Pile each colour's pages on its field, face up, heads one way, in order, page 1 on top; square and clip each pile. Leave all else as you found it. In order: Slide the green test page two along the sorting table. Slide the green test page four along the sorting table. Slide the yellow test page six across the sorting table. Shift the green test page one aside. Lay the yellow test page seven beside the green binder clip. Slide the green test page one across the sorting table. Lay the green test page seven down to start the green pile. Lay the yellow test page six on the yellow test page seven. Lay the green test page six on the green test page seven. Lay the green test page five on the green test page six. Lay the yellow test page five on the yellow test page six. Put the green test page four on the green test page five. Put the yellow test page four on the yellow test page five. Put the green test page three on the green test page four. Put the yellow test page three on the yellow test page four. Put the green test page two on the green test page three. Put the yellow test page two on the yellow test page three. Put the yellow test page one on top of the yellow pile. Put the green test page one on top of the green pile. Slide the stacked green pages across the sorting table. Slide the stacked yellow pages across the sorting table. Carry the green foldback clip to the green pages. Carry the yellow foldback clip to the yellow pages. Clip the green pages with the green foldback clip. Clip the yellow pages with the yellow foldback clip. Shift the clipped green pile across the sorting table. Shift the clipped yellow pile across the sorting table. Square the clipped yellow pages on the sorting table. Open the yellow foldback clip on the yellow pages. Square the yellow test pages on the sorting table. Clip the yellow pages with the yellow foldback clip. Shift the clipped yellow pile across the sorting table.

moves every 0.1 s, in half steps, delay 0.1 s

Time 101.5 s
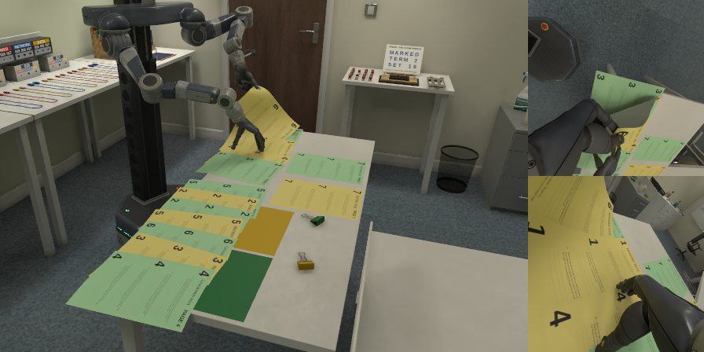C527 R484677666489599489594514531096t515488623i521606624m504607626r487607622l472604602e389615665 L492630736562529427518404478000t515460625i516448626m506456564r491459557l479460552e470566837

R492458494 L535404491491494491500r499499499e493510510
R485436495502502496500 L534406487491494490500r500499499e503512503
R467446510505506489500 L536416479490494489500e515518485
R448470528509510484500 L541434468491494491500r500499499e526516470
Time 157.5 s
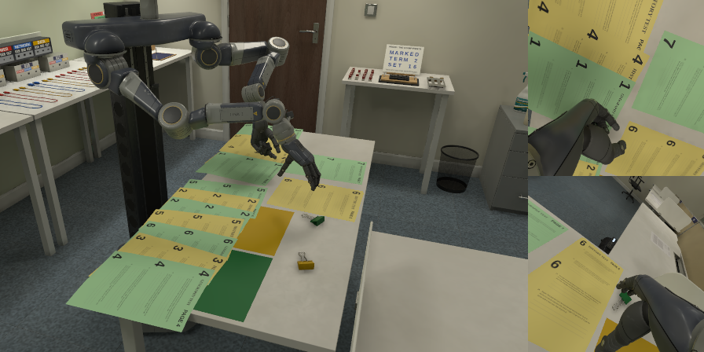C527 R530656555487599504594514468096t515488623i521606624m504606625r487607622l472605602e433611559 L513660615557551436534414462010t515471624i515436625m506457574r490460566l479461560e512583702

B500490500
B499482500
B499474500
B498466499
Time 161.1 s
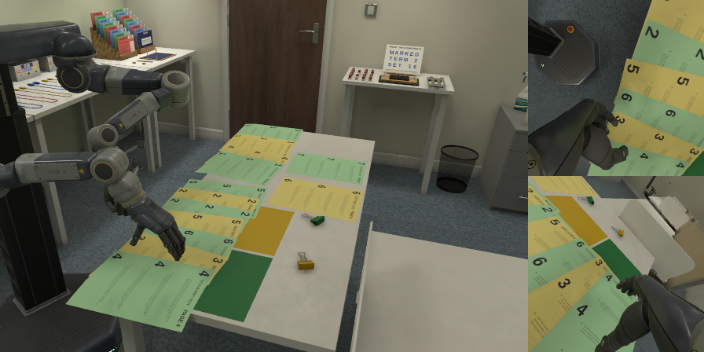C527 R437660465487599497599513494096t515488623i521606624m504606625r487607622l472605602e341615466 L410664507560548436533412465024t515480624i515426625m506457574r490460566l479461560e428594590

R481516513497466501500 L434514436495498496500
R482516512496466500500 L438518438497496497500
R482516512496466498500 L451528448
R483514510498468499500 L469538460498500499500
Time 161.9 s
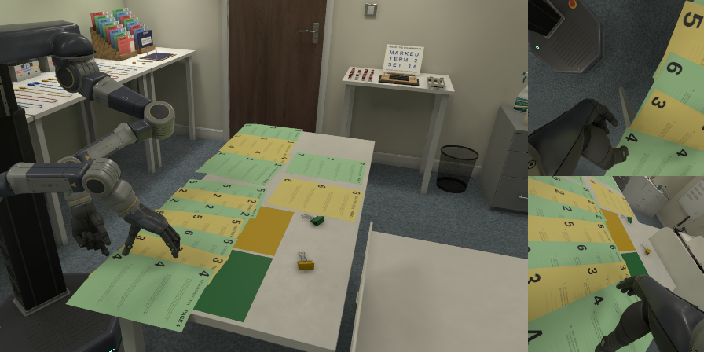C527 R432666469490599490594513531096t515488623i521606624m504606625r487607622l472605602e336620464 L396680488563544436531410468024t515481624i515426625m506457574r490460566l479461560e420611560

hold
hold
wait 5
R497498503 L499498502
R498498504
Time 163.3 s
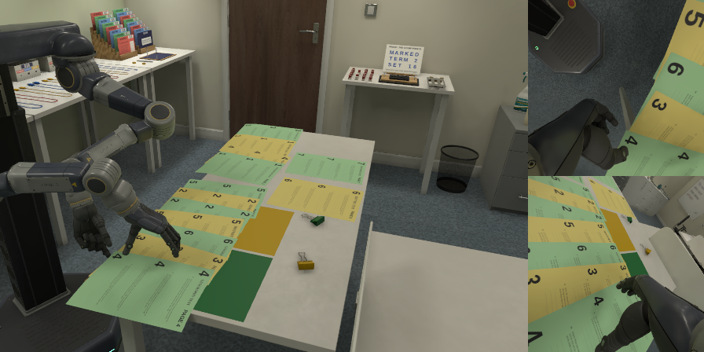C527 R432666469489599490594513531096t515488623i521606624m504606625r487607622l472605602e336620464 L396680489563544436531410468024t515481624i515426625m506457574r490460566l479461560e420612561

R494558493 L538500488
R495554496 L545498487498500499500
R498536499 L542494488
R497516501 L527476492
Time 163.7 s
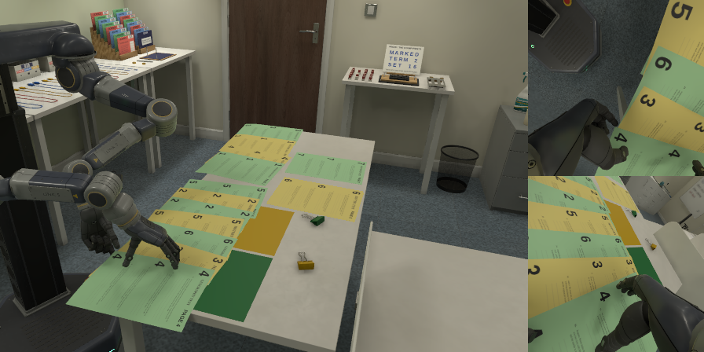C527 R431675468489599489594514531096t515488623i521606624m504606625r487607622l472605602e336623466 L403680487563544436531410469024t515481624i515426625m506457574r490460566l479461560e422610564

L512458499
L508458512
L512468527
L517482545
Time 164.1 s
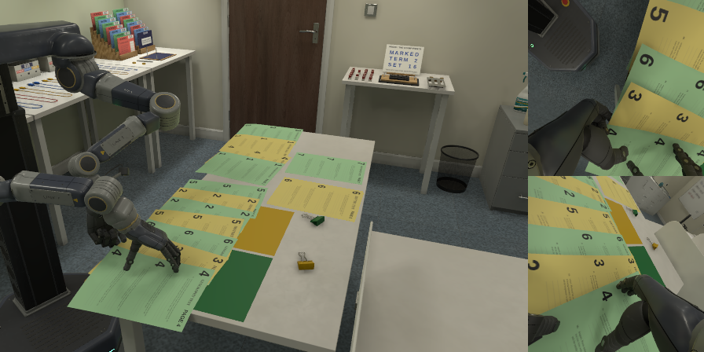C527 R431677468490599489594513531096t515488623i521606624m504606625r487607622l472605602e335623467 L408673487563544436531410469024t515481624i515426625m506457574r490460566l479461560e424605566

L523494561
L526498566
L526498566
Rm500501501 L524498565
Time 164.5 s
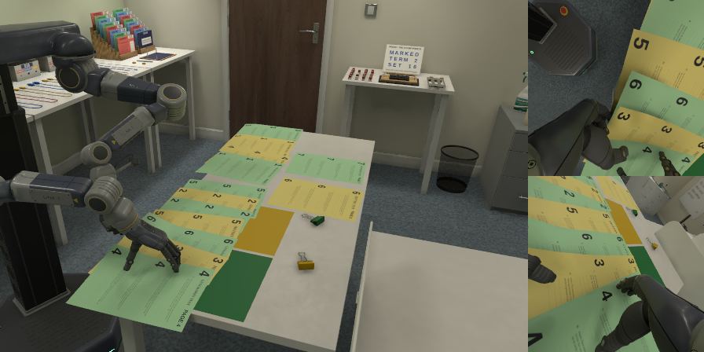C527 R431677468490599489594513531096t515488623i521606624m504606625r487607622l472605602e335624467 L413671499563543436531410469024t515481624i515426625m506457574r490460566l479461560e427601580

L524498565
Rm501501501 L523500567
L521500562
L514498537
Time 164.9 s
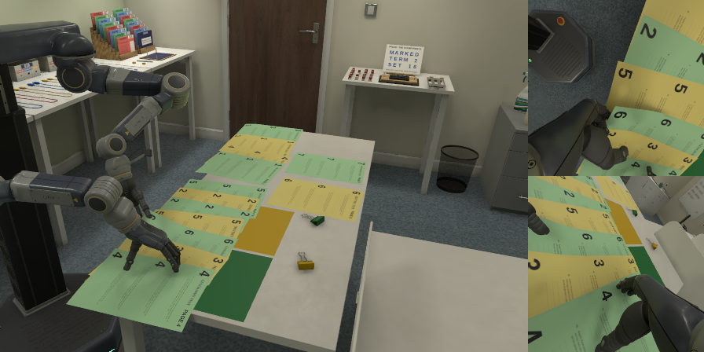C527 R431677468490599489594513531096t515488623i521606624m504606626r487607622l472605602e335624467 L418671514563543436530410469024t515481624i515426625m506457574r490460566l479461560e426597597

L504498511
hold
hold
hold
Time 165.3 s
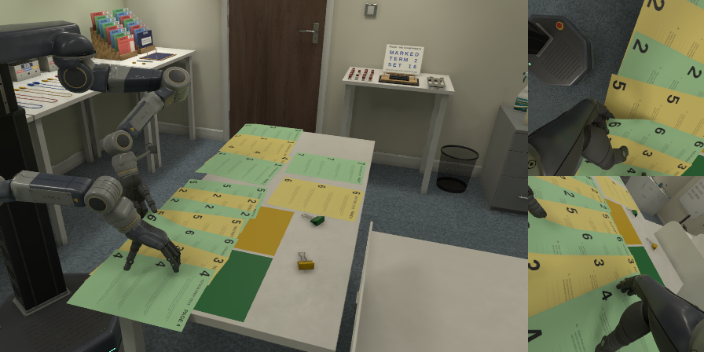C527 R431677468490599489594513531096t515488623i521606624m504607626r487607622l472605602e335624467 L420671518563543436530410469024t515481624i515426625m506457574r490460566l479461560e426594602

hold
L497504501t500495500i500504500
Rm500500499 L495508502
L494508504t500495500
R495500498 L494508504t500496500i500503500
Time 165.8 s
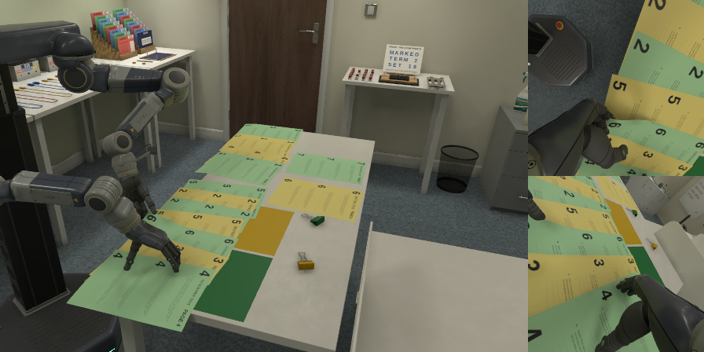C527 R431677468490599489594513531096t515488623i521606624m504607626r487607622l472605602e335624467 L420672519563543436530410469020t515477624i515428625m506457574r490460566l479461560e425595602

R490486487 L495508502t500496500i500503500
R485474469 L495508502i500503500
R476478446e486490472 L494506504t500496500i500503500
R469494432e482492470 L494506504t500496500i500503500
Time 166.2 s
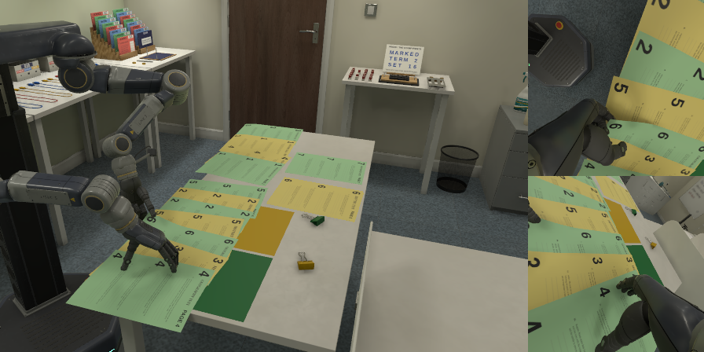C527 R430675465489599489594514531096t516488623i521606624m504607625r487607622l472605602e334623465 L419674519563543436531410469014t515473624i515431625m506457574r490460566l479461560e425597602

R477512448e489498484 L495508502t500496500i500503500
R488524477 L495508502t500496500i500504500
R495518496 L496504505t500497500
Lt500496500i500504500
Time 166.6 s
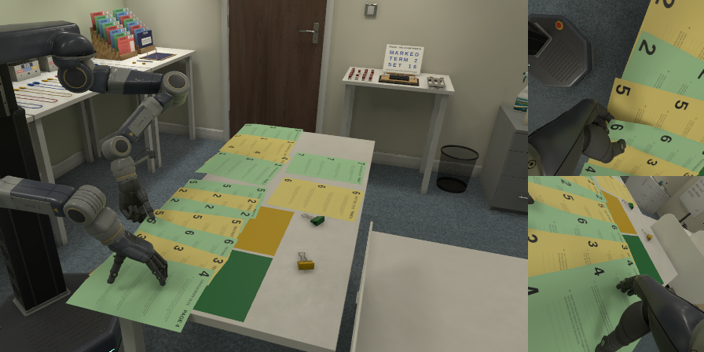C527 R426677454489599489594514531096t515488623i521606624m504607625r487607622l472605602e331623461 L418676520563543436530410469008t515468624i516435625m506457574r490460566l479461560e425598602

Lt500496500i500504500
Rm500500501 Lt500496500i500504500
Lt500496500i500504500
Lt500496500i500504500
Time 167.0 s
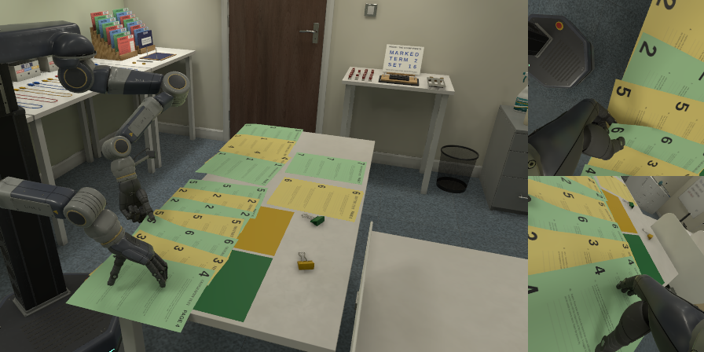C527 R426677454489599489594514531096t515488623i521606624m504606625r487607622l472605602e331623461 L418676520563543436531410469001t515464624i516439625m506457574r490460566l479461560e425598603

Lt500496500i501504500
Rm499500501 Lt500496500i501504500
L498500499t500496500i501504500
Lt500495500i500504500
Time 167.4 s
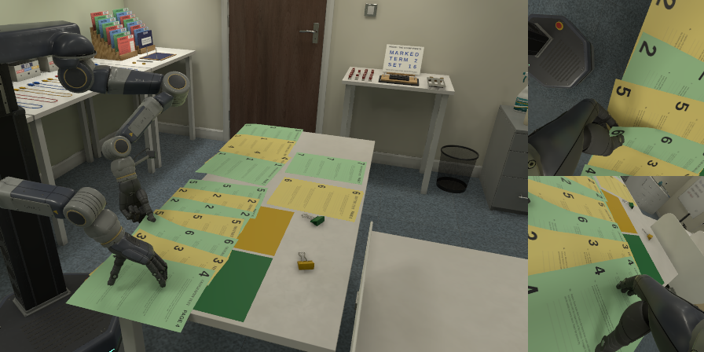C527 R426677454490599489594513531096t515488623i521606624m504606625r487607622l472605602e331623461 L418676520563543436530410469000t515459624i516444625m506457574r490460566l479461560e425598603

Li500505500
R496502498 Lt500494499i501506499
Rm500501499 Lt500494499i501508498
L499486502t500496499i501505499
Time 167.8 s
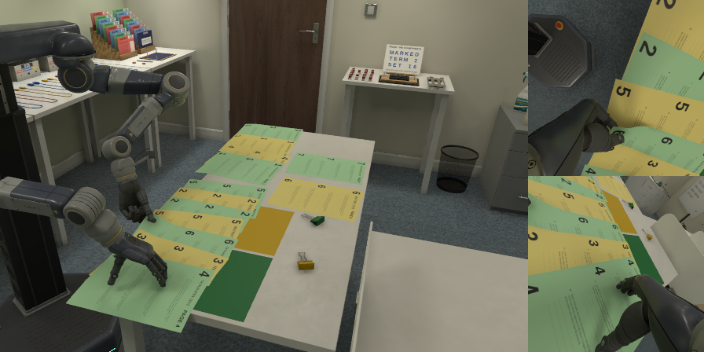C527 R426677454490599489594513531096t515488623i521606624m504606626r487607622l472605602e331623461 L418676520563543436530410469000t515459626i516445626m506457574r490460566l479461560e425598602

L501466507t500492497i501509497m500500499r500500499l500500499
L506442511498500499500t501486495i503515495m500500497r500500497l501500497
L514420513495500496500
Rm501500500 L520410515494500493500i502512496m500500497r500500497
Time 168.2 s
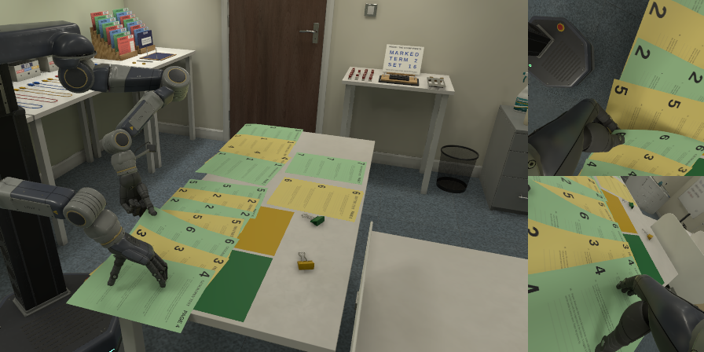C527 R426677454490599489594514531096t515488623i521606624m504607625r487607622l472605602e331623461 L419669521563543436530410470000t516461626i517448626m506457573r490460565l479461559e425592605

L521408516492502492500m500500497r500500497l501500497
L522408514492502492500m500500497
Rm500499501 L524406511491500491500m500500497r500500497
L527404503491500490500m500500497r500500497l500500498e470438539
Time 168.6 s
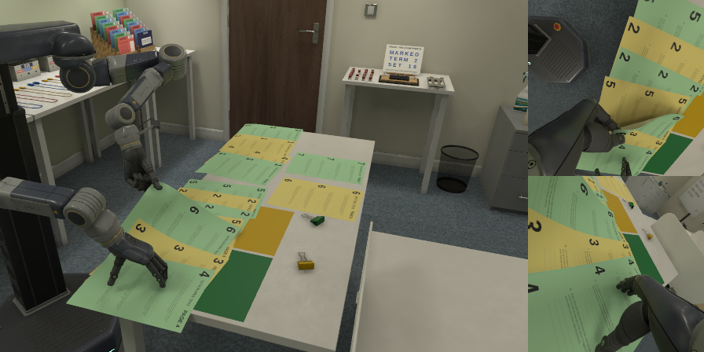C527 R426677454489599489594514531096t515488623i521606624m504607625r487607622l472605602e331623461 L424648525565537433526407474000t516460626i517447626m506457569r490460561l480461555e422575614

L532404497491500490500m500500497l500500498e470466539
L536404494491498491500m500500497r500499497l500499498e473494541
L536402494489498491500m500500497e476504535
R495476498 L536402494490498489500m500499498l500499499e483512528
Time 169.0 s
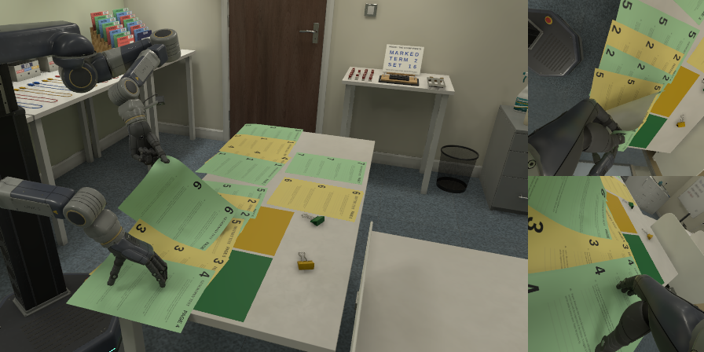C527 R426677454489599489594514531096t515488623i521606624m504607625r487607622l472605602e331623461 L432627525567528431519404480000t516460626i517447626m506457565r491460558l479461553e415566623

R488444493 L536402494490498489500r499499499l500499499e486502518
R476436500502502495500 L538412484491498490500m500499499e504512502
R458454516506508487500 L540426474491500490500m500499499r499499499l500499499e516518483
R439480534510512483500 L545448457492500492500r500498499
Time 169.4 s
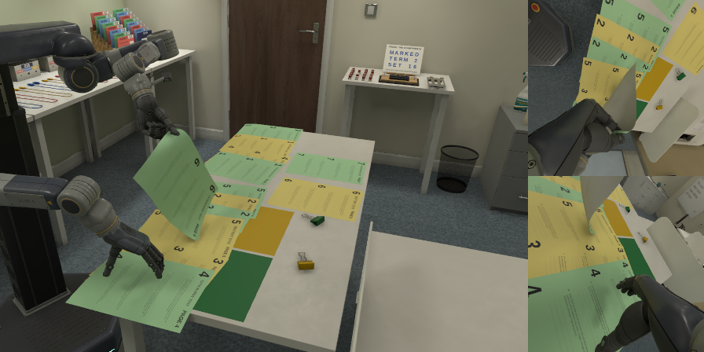C527 R423668454491599489594512531096t515488623i521606624m504606626r487607622l472605602e328623458 L440606523569518430512402487000t516460626i517447626m506456563r490459557l479459551e412568627

R425498550512514479500 L553468440
R418506556513516475500 L557484427497500497500l500499500e545510428
R418506558513516475500 L558494418e545518424
R419506558511516474500 L559500417e539514417
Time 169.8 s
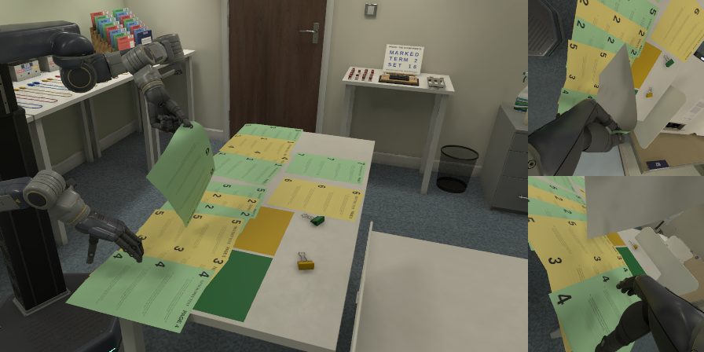C527 R409666464507600498598494520096t515488623i521606624m504606626r487607622l472605602e307641462 L453597510570513430509401491000t516460626i517447626m506455562r490457556l478458551e420569616

R419506558511516474500 L561500416497502497500e531508415
R444504543510510483500 L560500415
R477500518505504493500 L559500417
L554502412497500497500
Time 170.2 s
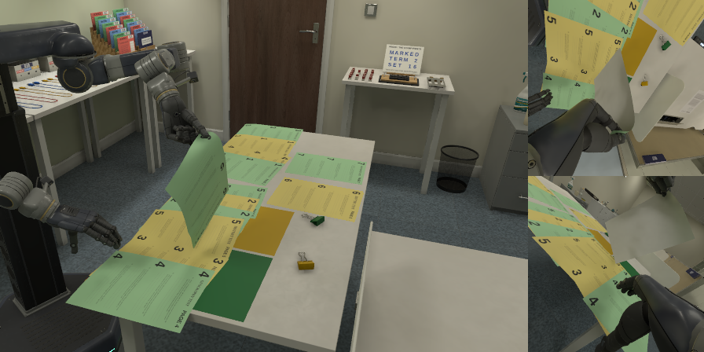C527 R394667476525597504596475508096t515488623i521606624m504606626r487607622l472605602e287655484 L466597491569511429508401492000t516460626i517447626m506455562r490457556l478458551e427571598

L545502408
L529500404e501504400
R497500501 L513498401e492500394
L503498399e483500394
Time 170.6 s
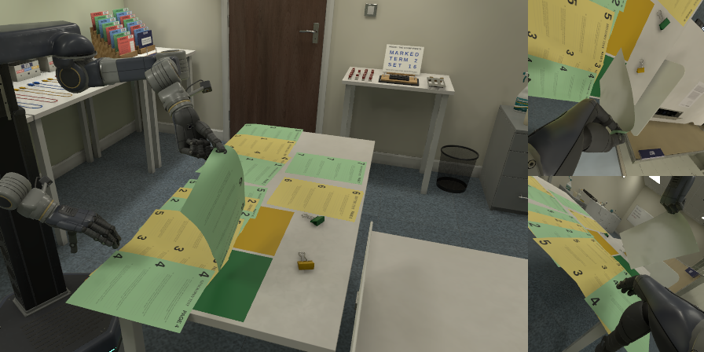C527 R394667476525597505597475508096t515488623i521606624m504606626r487607622l472605602e287655485 L477598471570509429507400493000t516460626i517447626m506455562r490457556l478458551e429573577

L500500397
L497500427
L495500472
hold
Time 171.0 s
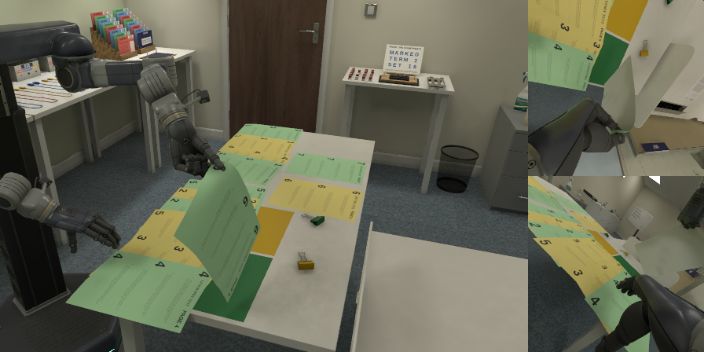C527 R394668476525597505597475508096t515488623i521606624m504606626r487607622l472605602e287655485 L478598450569509429507400493000t516460626i517447626m506455562r490457556l478458551e424574556

hold
hold
L498498499500502500500
hold
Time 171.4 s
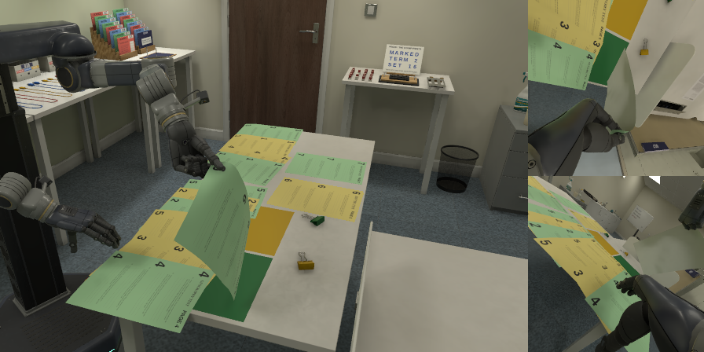C527 R394667476525597505597475508096t515488623i521606624m504606626r487607622l472605602e287655485 L478597450570509429506400494000t516460626i517447626m506455562r490457556l478458551e424574556

hold
hold
hold
R500500500
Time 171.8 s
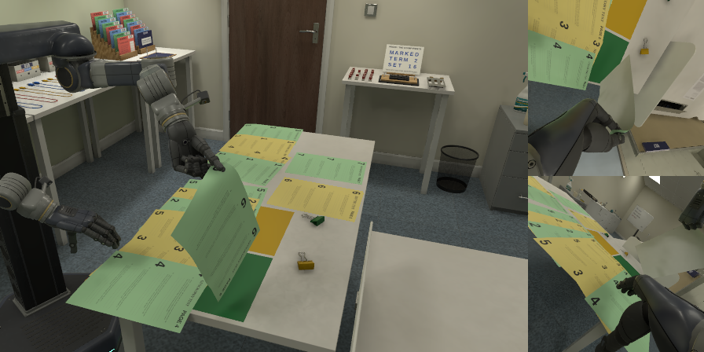C527 R394668476525597505597475508096t515488623i521606624m504606626r487607622l472605602e287655485 L478597450569509428506400494000t516460626i517447626m506455562r490457556l478458551e424574556

hold
hold
R497498501
hold
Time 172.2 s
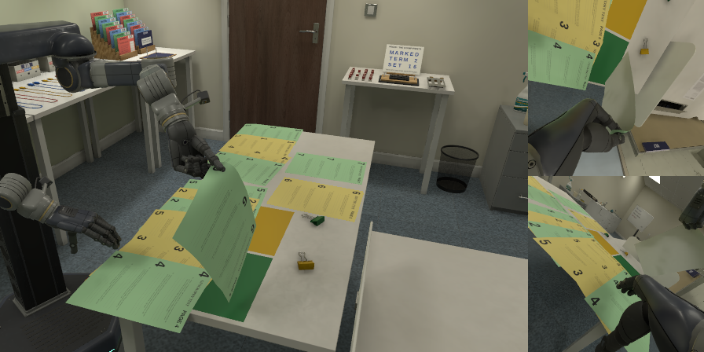C527 R394668476524597505597475508096t515488623i521606624m504606626r487607622l472605602e287655485 L478598450569509428506400493000t516460626i517447626m506455562r490457556l478458551e424574556

hold
hold
hold
hold
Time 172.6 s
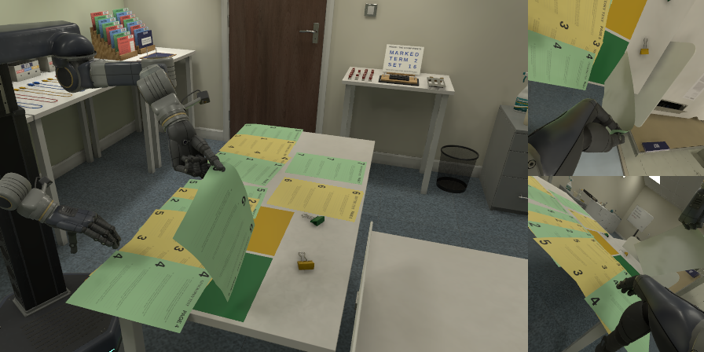C527 R394668476525597505597475508096t515488623i521606624m504606626r487607622l472605602e287655485 L478597450569509428506400494000t516460626i517447626m506455562r490457556l478458551e424574556

hold
hold
Rt502501500i500501500
Rt527518502i501510496m500506499r500502499
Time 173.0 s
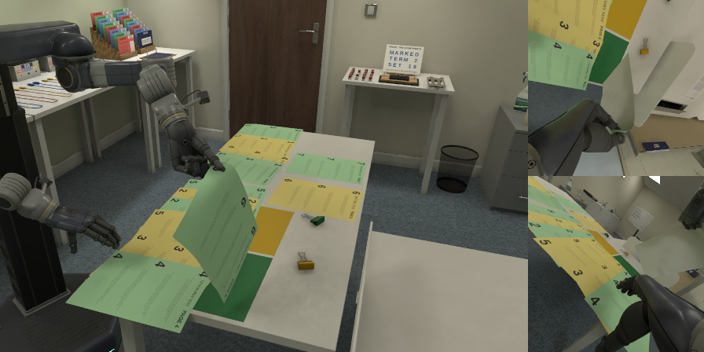C527 R394668476525597505597475508096t515488623i521606624m504606626r487607622l472605602e287655485 L478597450569509428506400494000t516460626i517447626m506455562r490457556l478458551e424574556

Rt553547492i503521489m500519496r499511496l498503498
Rt557576473i504528481m500533488r498521490l495505496
Rt526589455i504526479m500537480r496530482l491512490
Rt491573458i503516486m501527481l490517484
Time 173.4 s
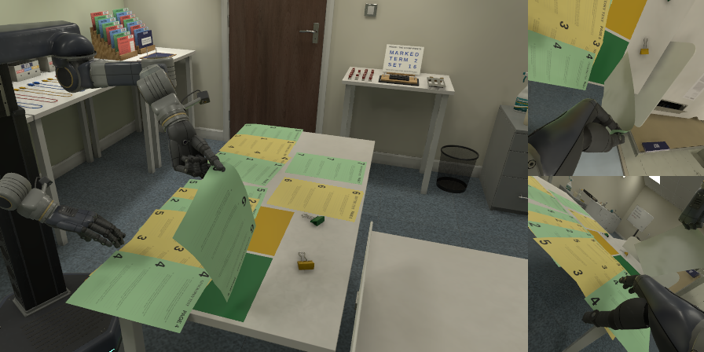C527 R394668476525597505597475508081t568529617i524625614m504625622r486618618l471606601e287655485 L478597450569509428506400494000t516460626i517447626m506455562r490457556l478458551e424574556

Ri502509491m501514489
Rt487516490i501505495m500505495r499508492l496508491
Rt491506498i500503496m500502498l498504495
Rt494503499i499499501m500497503r500499501l501499502
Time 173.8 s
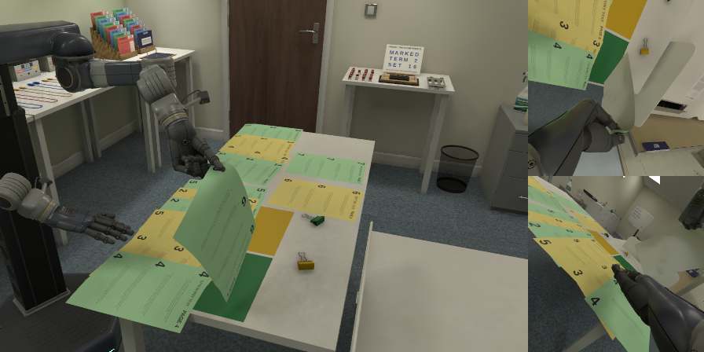C527 R394668476525597505597475508031t561601576i526640601m505653603r483641602l461620589e287655485 L478597450569509428506400494000t516460626i517447626m506455562r490457556l478458551e424574556

Ri499497503m500497503l503495505
hold
Rl502496504
hold
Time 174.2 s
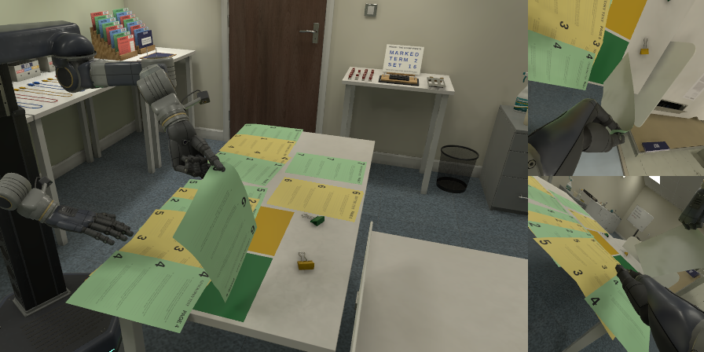C527 R394668476525597505597475508025t555604575i526639602m504650606r483640602l464616593e287655485 L478597450569509428506400494000t516460626i517447626m506455562r490457556l478458551e424574556

hold
hold
hold
hold
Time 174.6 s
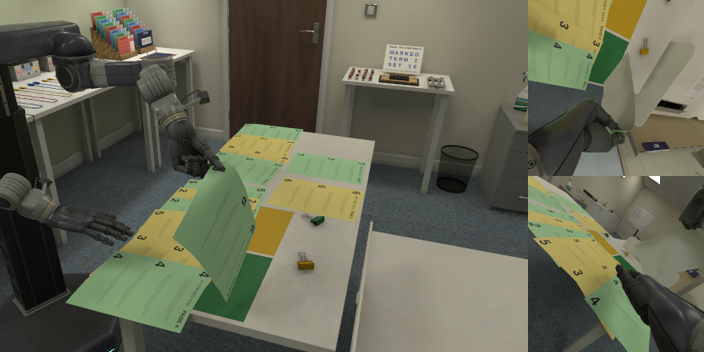C527 R394668476525597505597475508025t555604575i526639603m504649606r483640603l464614595e287655485 L478597450569509428506400494000t516460626i517447626m506455562r490457556l478458551e424574556

hold
B500501500
B500504500
R498498504 B499510500
B498516500
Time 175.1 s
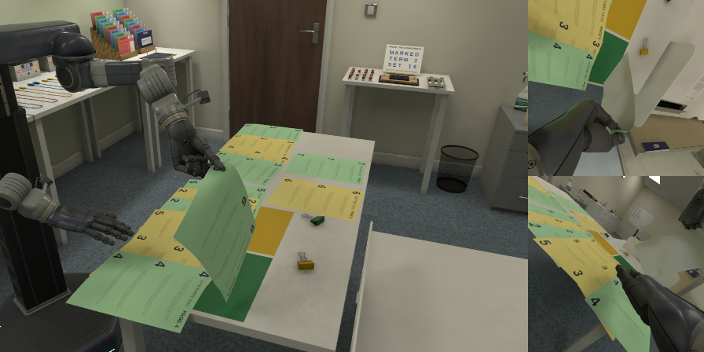C527 R394668476525597505597475508025t555604575i526639603m504649606r483640603l464614595e288655485 L478597450569509428506400493000t516460626i517447626m506455562r490457556l478458551e425574556

B498522501
B497527501
B497533501
B496538500
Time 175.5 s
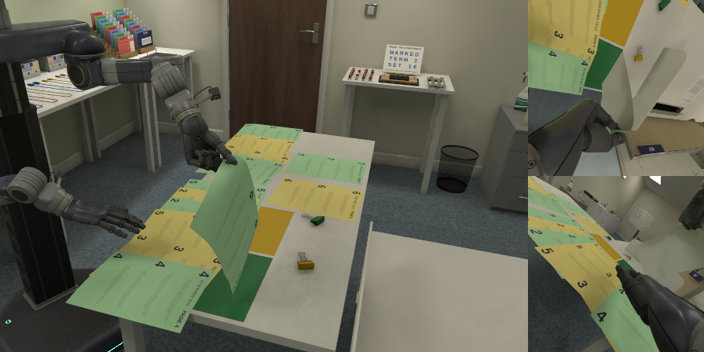C527 R401668485525597505597475508025t555604575i526639603m504649606r483640603l464614595e293655493 L485597459569509428506400493000t516460626i517447626m506455562r490457556l478458551e430574564

B496542501
B495547501
B495552501
B495555501
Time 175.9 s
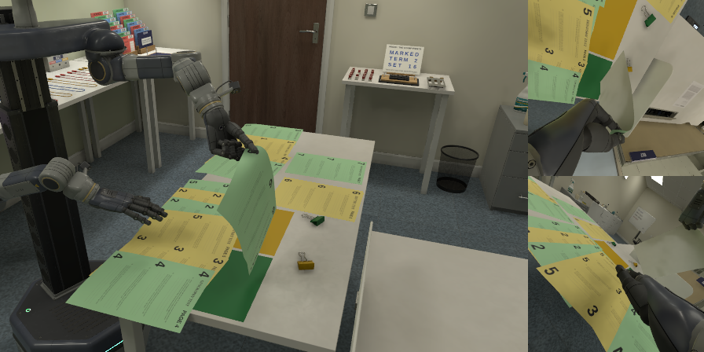C527 R413668502525597505596475508025t555604575i526639603m504649606r483640603l464614595e304655508 L497597476569509428506400493000t516460626i517447626m506455562r490457556l478458551e441574579

B495558501
B494562501
B493565501
B493567502
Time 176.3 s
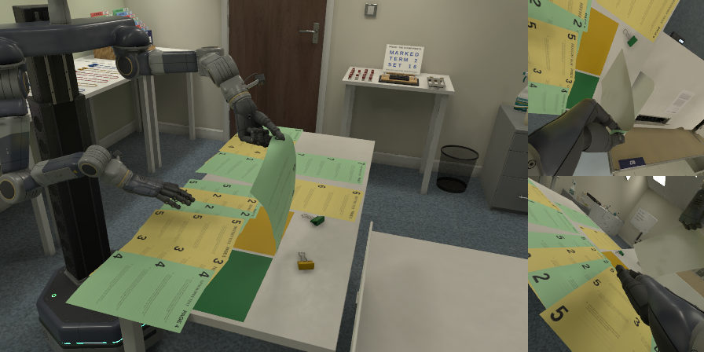C527 R429668524525597505596475509025t555604575i526639603m504649606r483640603l464614595e320655529 L513598498569509429506400493000t516460626i517447626m506455562r490457556l478458551e457574601

B494568502
B494569501
B493570501
B493570501
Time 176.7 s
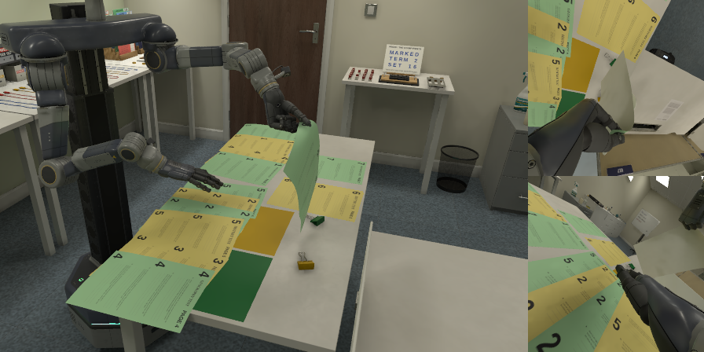C527 R447668549524597505596475509025t555604575i526639603m504649606r483640603l464614595e338655554 L532598524570509429506400494000t516460626i517447626m506455562r490457556l478458551e474574626

B493570502
B493569502
B493567501
B494565501
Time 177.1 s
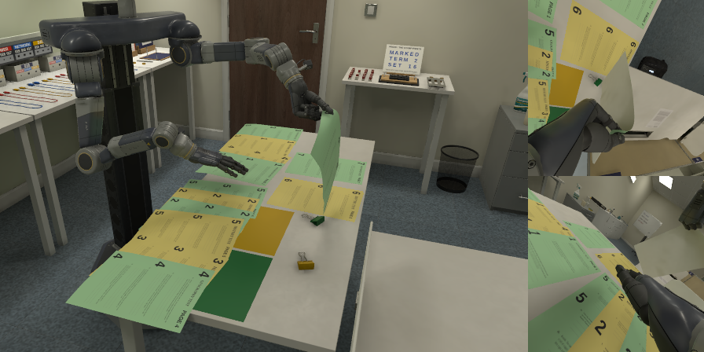C527 R466667575524597505596475510025t555604575i526639603m504649606r483640603l464614595e357655579 L550597551570509429506400494000t516460626i517447626m506455562r490457556l478458551e493574652

B494563501
B494561501
B494557501
B495553501
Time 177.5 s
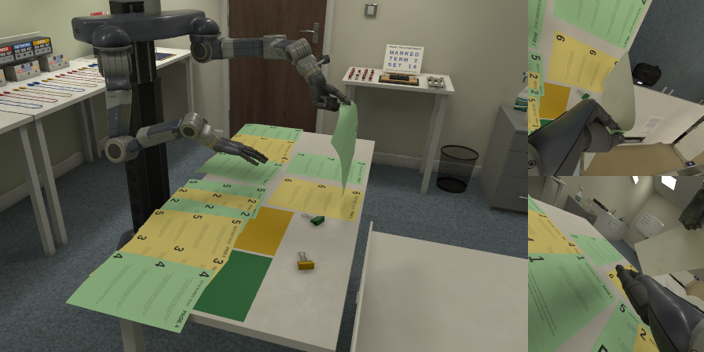C527 R482668598524597505596475510025t555604575i526639603m504649606r483640603l464614595e373655602 L567598574570509429507400494000t516460626i517447626m506455562r490457556l478458551e509574676

L496498500 B495549501
B496545501
B496541501
B497536501
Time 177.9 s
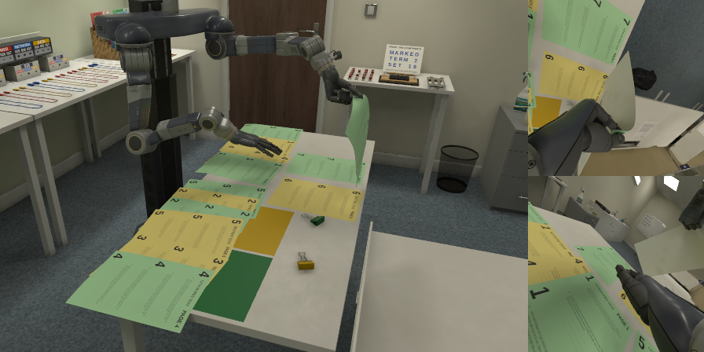C527 R495667616524597505596475510025t555604575i526639603m504649606r483640603l464614595e386655621 L580598592571509430507400494000t516460626i517447626m506455562r490457556l478458551e522574695

B497530501
B498524501
B498518500
B499513500
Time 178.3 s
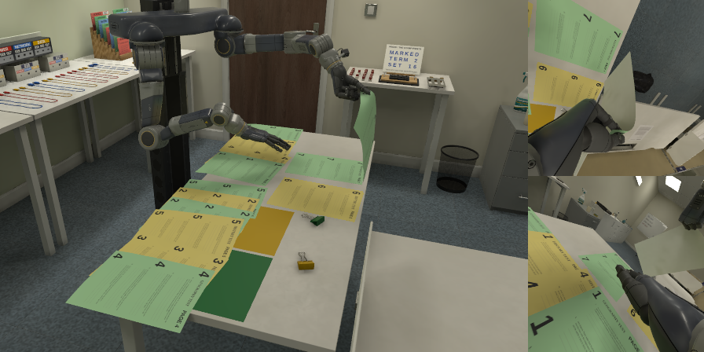C527 R503667627524597505596475511025t555604575i526639603m504649606r483640603l464614595e395655632 L587598603571509430507400494000t516460626i517447626m506455562r490457556l478458551e530574706

B499507500
hold
hold
hold
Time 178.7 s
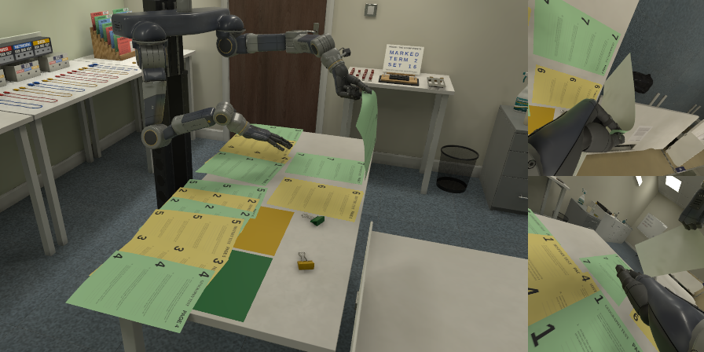C527 R504668629524597505596475510025t555604575i526639603m504649606r483640603l464614595e397655635 L589598605571509430507400494000t516460626i517447626m506455562r490457556l478458551e532574709

hold
hold
hold
hold
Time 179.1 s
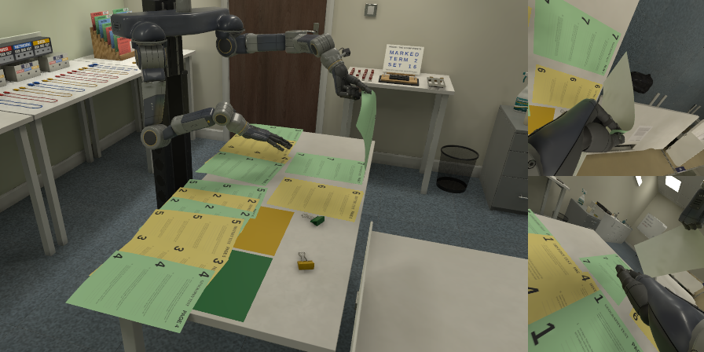C527 R504668629524597505596475510025t555604575i526639603m504649606r483640603l464614595e397655635 L588598605571509430507400494000t516460626i517447626m506455562r490457556l478458551e532574709

R510530507
R520562513
R526572516498502499500
R527568514 L496502505
